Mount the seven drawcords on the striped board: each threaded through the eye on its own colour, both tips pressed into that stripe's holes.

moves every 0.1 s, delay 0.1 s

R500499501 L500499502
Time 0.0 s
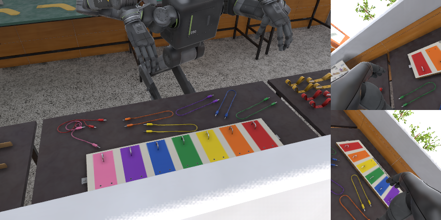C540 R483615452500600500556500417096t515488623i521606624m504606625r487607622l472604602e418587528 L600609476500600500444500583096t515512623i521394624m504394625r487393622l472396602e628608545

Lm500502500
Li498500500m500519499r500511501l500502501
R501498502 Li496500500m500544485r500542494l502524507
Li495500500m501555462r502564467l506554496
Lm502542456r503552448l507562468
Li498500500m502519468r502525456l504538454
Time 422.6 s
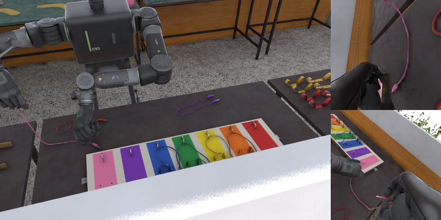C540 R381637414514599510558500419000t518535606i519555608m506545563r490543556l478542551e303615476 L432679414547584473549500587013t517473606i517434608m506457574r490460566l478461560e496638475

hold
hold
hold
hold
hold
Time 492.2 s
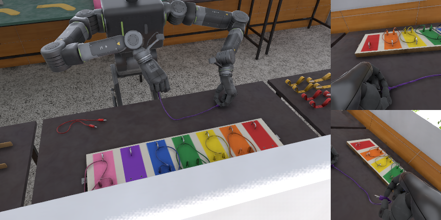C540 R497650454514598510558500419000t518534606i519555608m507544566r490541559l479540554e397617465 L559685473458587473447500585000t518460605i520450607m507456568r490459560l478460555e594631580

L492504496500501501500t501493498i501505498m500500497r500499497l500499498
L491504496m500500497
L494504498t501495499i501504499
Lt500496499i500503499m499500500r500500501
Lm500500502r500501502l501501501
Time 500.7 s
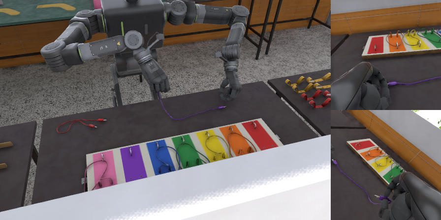C540 R497650454514598510558500419000t518534606i519555608m507544566r490541559l479540554e397617465 L565680476457586474448500585000t517460606i519449608m507456570r490459562l479460556e595626585

hold
hold
L494501491500500499500
L490505482
L489511480
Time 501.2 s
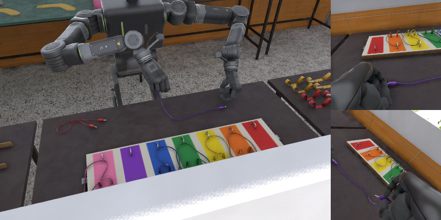C540 R497650454514598510558500419000t518534606i519555608m507544566r490541559l479540554e397617465 L564680475457586474448500585000t518460606i519449608m507456569r490459561l479460555e595626583

L492515485
L495512493
hold
Li501503498
Lt500496498i501505498
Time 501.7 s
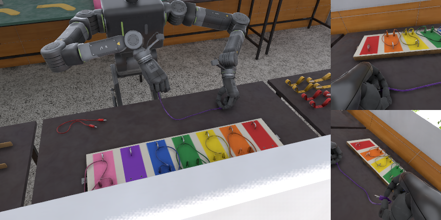C540 R497650454514598510558500419000t518534606i519555608m507544566r490541559l479540554e397617465 L561685468457587474448500585000t518461606i519449607m507456569r490459561l479460555e594632576

Lm500500499r500500499
Ll500500499
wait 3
L499500501
L499499501
L499498501
L499496501
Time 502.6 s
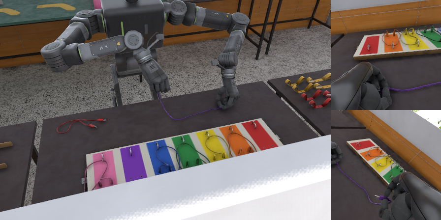C540 R497650454514598510558500419000t518534606i519555608m507544566r490541559l479540554e397617465 L561685468457587474448500585000t518461606i520450607m507456568r490459560l478460554e594632576

L499494501
L499492502t501495498i501503498m500500499
L504489504t501494498r500499499l500499499
L510487507t501494497i500504497m500499498r500499498
L517490511t501493497i500505497m500499498l500499498
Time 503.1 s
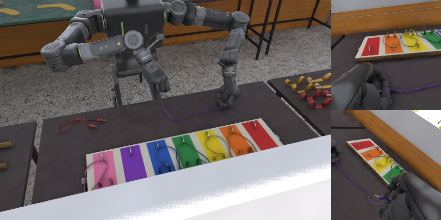C540 R497650454514598510558500419000t518534606i519555608m507544566r490541559l479540554e397617465 L563681470458587474448500585000t517460606i520450608m507456566r490458559l478459553e594630578

L519495513m500500497r499499498
L513498509m500500498r499499498l500499498
Lt501496498i501504498m500500497r500499498l500499498
Lt500499499i500501499m500499500r500500499l501500500
L499499500m500500502r500501501l501501502
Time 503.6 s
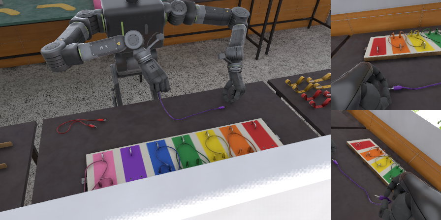C540 R497650454514598510558500419000t518534606i519555608m507544566r490541559l479540554e397617465 L569680473457587474448500585000t517460606i520450608m507455563r490457556l478458551e595627583

Li500501499m500501504r500501503
Lr500501503l500501502
Lm500500502l500501502
Li500501499
Lt500500499i500499499m500500502r500500501
Lt500505500i499493500m500500504r500500502l501500502
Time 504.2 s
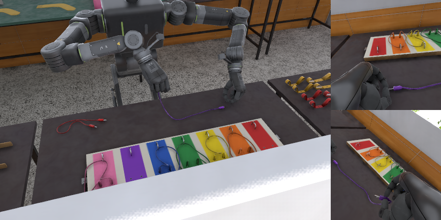C540 R497650454514598510558500419000t518534606i519555608m507544566r490541559l479540554e397617465 L569680473457587474448500585000t517461606i520448607m507456567r490459560l478460554e595627583

Lt500511500i498486500m499500506r500500504l500500503
Lt500513502i498485501m499500506l500500503
Lm500500502
Lt500504500m500500501r500500502l500500502
hold
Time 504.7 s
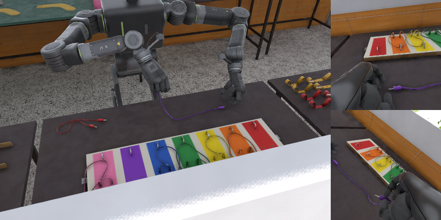C540 R497650454514598510558500419000t518534606i519555608m507544566r490541559l479540554e397617465 L569680473457587474448500585014t517474607i518433608m506456574r490459564l478460558e595627583

Li500501499
Lr500501501l501501501
Li500501500
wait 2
L497498500502501495500
L495498499504502490500
L493497497506503486500
L494498497508503483500
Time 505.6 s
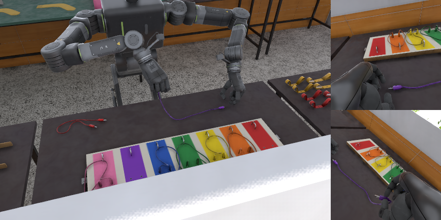C540 R497650454514598510558500419000t518534606i519555608m507544566r490541559l479540554e397617465 L568681473463590477449501586014t517474606i518433608m506456574r490460566l479461560e595628581

L493498497508504482500
L493497497508504482500e498504476
L493497497508504482500
L492497497508503481500
L492498497508504481500
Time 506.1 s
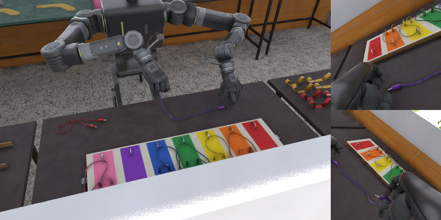C540 R497650454514598510558500419000t518534606i519555608m507544566r490541559l479540554e397617465 L566680471493599493456503590014t517474606i518433608m506456574r490460566l479461560e593631567

L493498496508504482500
L493498497508504482500
L493498497508503482500
L492498497508503482500
L492497497508503482500
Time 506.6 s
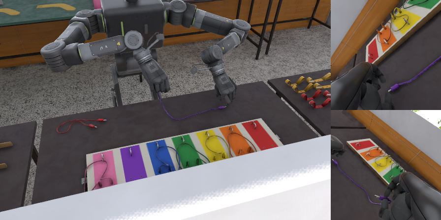C540 R497650454514598510558500419000t518534606i519555608m507544566r490541559l479540554e397617465 L564680470524597507462503592014t517474606i518433608m506456574r490460566l479461560e589634553

L492498497508504482500
L493498497508504483500
L494498498506503487500e491498479
L496498499504502490500
hold
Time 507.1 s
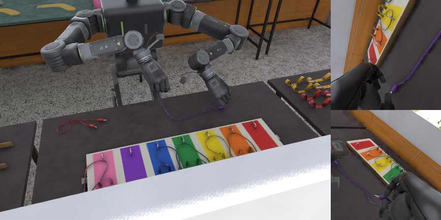C540 R497650454514598510558500419000t518534606i519555608m507544566r490541559l479540554e397617465 L563679469548586516468500595014t517474606i518433608m506456574r490460566l479461560e585635543

L499499501501500498500
hold
hold
hold
L498508499t500499500i500501500
L498516499t500497499i500503499m500500499r500500499l500500499
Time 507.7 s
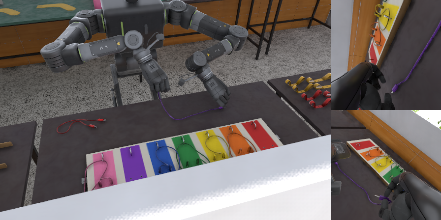C540 R497650454514598510558500419000t518534606i519555608m507544566r490541559l479540554e397617465 L562679469552584517468500595014t517474606i518433608m506456574r490460566l479461560e584635541

L499519499t500498500i500502500m500500501r500500501l501500500
L500515500i500502499r500501500l501500500
L499509501t500497499i500503499m500500499r500500499l500500499
L499502501t500501500i500501500m500500501r499500500l499500500
Lt500498499i500503499m500500499r500500499
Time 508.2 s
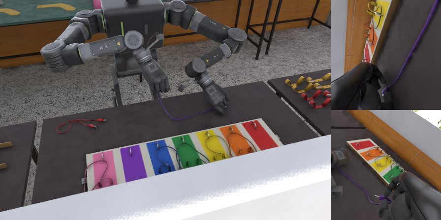C540 R497650454514598510558500419000t518534606i519555608m507544566r490541559l479540554e397617465 L562687468552584517468500595010t517471606i518436607m506456574r490460566l479461559e583638541

Lt500500501i500501501m500500501r500500501l500500501
Lt500496501i500504501
Lt500496501i500504501
Lt500496500i500505500
Lt500497500i501506500
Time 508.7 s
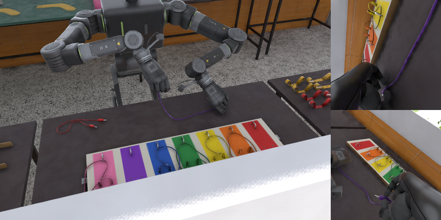C540 R497650454514598510558500419000t518534606i519555608m507544566r490541559l479540554e397617465 L562687468552584517468500595004t517467607i518440608m506457574r490460566l478461560e584638541

Lt500498500i501505500
Lt500498500i501505500
Lt500501499i500501499
Lt501498497i501503497m500500498r500500498l501500499
Lm500500497r500500497l501500497
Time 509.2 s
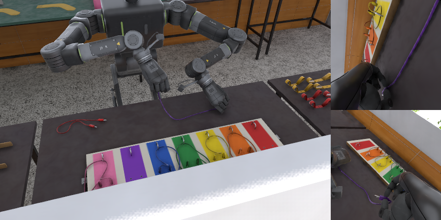C540 R497650454514598510558500419000t518534606i519555608m507544566r490541559l479540554e397617465 L562687468552584517468500595001t517466606i519444608m506457574r490460566l478461560e584638541

Lt501496498i501504498m500500497
Lt500498499i500503499m500500497r500500497l501500497
Lm500500497r500500497
Lm500500497l500499498
Lt500498499m500500497r500499498
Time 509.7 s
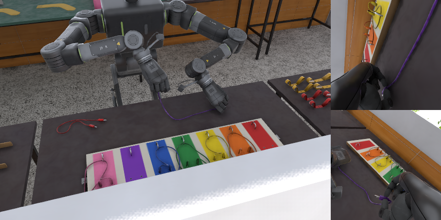C540 R497650454514598510558500419000t518534606i519555608m507544566r490541559l479540554e397617465 L562687468552584517468500595000t518466606i519444608m506456568r490460561l479461555e584638541

hold
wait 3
L500497501
L500496501
L500495500500501500500
L500493500
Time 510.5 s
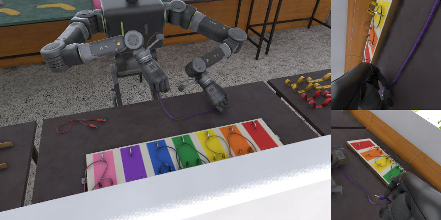C540 R497650454514598510558500419000t518534606i519555608m507544566r490541559l479540554e397617465 L562686468552584517469500595000t518466606i519444608m506456567r490459560l479460555e584638541

L500488500
L499481501
L499475501
L499473501
L499473500e501487497
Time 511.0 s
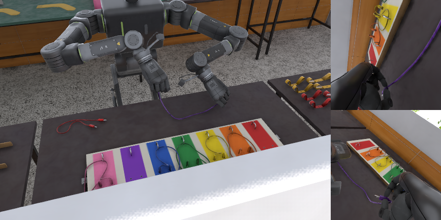C540 R497650454514598510558500419000t518534606i519555608m507544566r490541559l479540554e397617465 L563678468552584517469500595000t518466606i519444608m506456567r490459560l479460555e584635541

R491499500499499501500 L492476500
R478499497497497503500 L481481500500502500500
R463499495495496505500 L468484499500503500500
R453497493494495506500 L459482498500504500500
R447497493493494507500 L454480498500505500500
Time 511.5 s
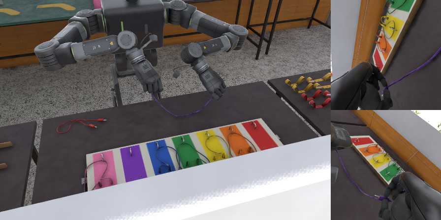C540 R484650452508600505562499422000t518534606i519555608m507544566r490541559l479541554e386616467 L552667467552584515473500596000t518466606i519444608m506456567r490459560l479460555e581631534

R446498493493494508500e456494515 L453480499500505500500e479487468
R447498493493494508500e457493517 L453480499500505500500e479473468
R447498493493494508500e457495520 L452479498500505500500e476462467
R448498493494494508500e459498523 L454479498500505500500e474459470
R447498493494494508500e460499525 L454480499501505500500i500504498r500499499l500499499e471457473
